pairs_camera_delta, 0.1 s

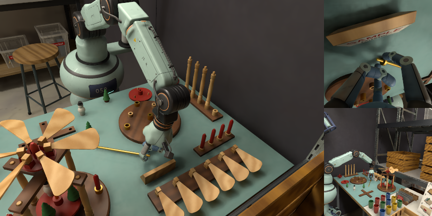R -42 159 779, -28 73 62, -95 -32 -5, 29, tips 0 27 99, 18 10 146, -18 10 147. Base. Camera 1432, 4 -78 -62

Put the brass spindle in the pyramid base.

position x=+3 y=-14 z=-11 rotation rx=+0.1 ry=+0.5 rz=-0.6 grip=+1 thumb thumb_x=+0 thumb_y=+1 thumb_z=+1 index index_x=+0 index_y=+0 index_z=+0 middle middle_x=+0 middle_y=+1 middle_z=+0 | base forward=+0 left=+0 turn_left=+0.0
